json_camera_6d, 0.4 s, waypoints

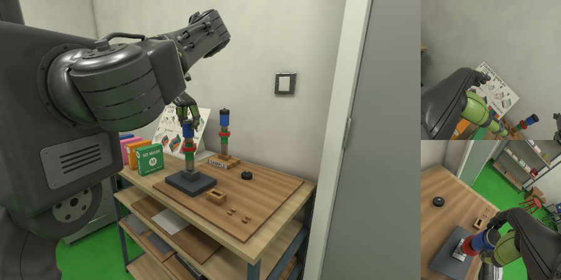R -83 -57 743, 2 96 30, 73 19 -65, 47, tips 15 17 125, 24 79 125, 7 79 125, -10 41 61, -22 39 56. L -446 -242 809, 96 18 24, 17 30 -94, 96, tips 15 12 123, 21 -106 124, 4 -106 125, -13 -107 122, -28 -104 102. Base. Camera 1213, -1 -96 -29
{"right": {"position": [-0.083, -0.057, 0.743], "rotation": [0.681, -0.229, 0.696, 0.732, 0.187, -0.655], "gripper": 0.047, "thumb": [0.015, 0.017, 0.125], "index": [0.024, 0.079, 0.125], "middle": [0.007, 0.079, 0.125], "ring": [-0.010, 0.041, 0.061], "little": [-0.022, 0.039, 0.056]}, "left": {"position": [-0.446, -0.242, 0.809], "rotation": [0.237, -0.936, -0.261, 0.174, 0.305, -0.936], "gripper": 0.096, "thumb": [0.015, 0.012, 0.123], "index": [0.021, -0.106, 0.124], "middle": [0.004, -0.106, 0.125], "ring": [-0.013, -0.107, 0.122], "little": [-0.028, -0.104, 0.102]}, "base": [0.000, 0.000, 0.000]}

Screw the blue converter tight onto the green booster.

{"right": {"position": [-0.083, -0.057, 0.743], "rotation": [-0.133, -0.293, 0.947, 0.991, -0.053, 0.122], "gripper": 0.052, "thumb": [0.016, 0.013, 0.125], "index": [0.024, 0.081, 0.125], "middle": [0.007, 0.080, 0.125], "ring": [-0.010, 0.040, 0.064], "little": [-0.021, 0.039, 0.058]}, "left": {"position": [-0.446, -0.242, 0.809], "rotation": [0.238, -0.935, -0.263, 0.169, 0.306, -0.937], "gripper": 0.096, "thumb": [0.015, 0.012, 0.123], "index": [0.021, -0.106, 0.124], "middle": [0.004, -0.106, 0.125], "ring": [-0.013, -0.107, 0.122], "little": [-0.028, -0.104, 0.102]}, "base": [0.000, 0.000, 0.000]}
